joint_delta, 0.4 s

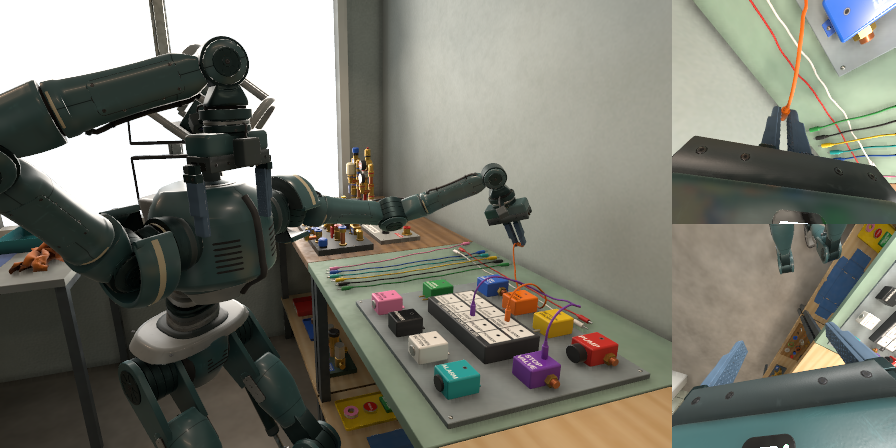R joints 156 45 -110 107 -38 105 -119, 299 -189 367, 0 0 -100, 0 100 0, 110. L joints 63 57 -23 55 44 -91 67, 543 640 130, 34 23 -91, -94 9 -33, 10. Torso joints 294. Base. Camera 750 -601 519, -54 80 -27, 83 55 -3

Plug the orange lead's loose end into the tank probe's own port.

L581413644407630378727490 B500500500
